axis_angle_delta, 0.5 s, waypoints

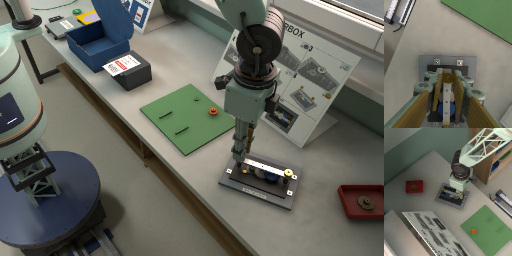R 705 460 92, 0 0 -100, -33 95 0, 21. Camera 1051 0 757, -53 44 -72, 64 77 0

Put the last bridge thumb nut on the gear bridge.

position: 0.0 0.0 -1.0; gripper: 1.4
